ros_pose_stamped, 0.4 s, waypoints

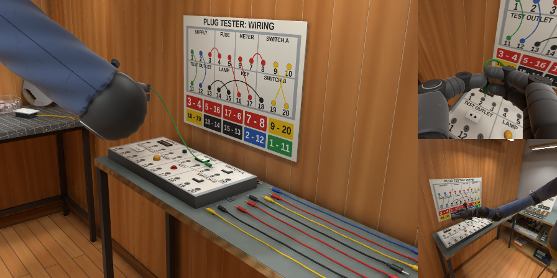R 754 215 252, 80 52 -30, 55 -84 2, 0, tips 0 -12 158, 15 5 160, -15 12 160. Base. Camera 244 -1148 546, 47 83 -30, 87 -49 1
pose: {position: {x: 0.7543, y: 0.2150, z: 0.2522}, orientation: {x: -0.770, y: -0.236, z: -0.570, w: 0.162}}
gripper: {position: 0.0000}
thumb: {thumb_x: 0.0000, thumb_y: -0.0123, thumb_z: 0.1584}
index: {index_x: 0.0152, index_y: 0.0051, index_z: 0.1599}
middle: {middle_x: -0.0152, middle_y: 0.0118, middle_z: 0.1604}
base: {forward: 0.0000, left: 0.0000, turn_left: 0.000}

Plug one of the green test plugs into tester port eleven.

pose: {position: {x: 0.6773, y: 0.2449, z: 0.2039}, orientation: {x: -0.721, y: -0.278, z: -0.596, w: 0.218}}
gripper: {position: 0.0005}
thumb: {thumb_x: 0.0000, thumb_y: -0.0067, thumb_z: 0.1551}
index: {index_x: 0.0152, index_y: 0.0010, index_z: 0.1568}
middle: {middle_x: -0.0152, middle_y: 0.0068, middle_z: 0.1580}
base: {forward: -0.0003, left: 0.0001, turn_left: 0.000}
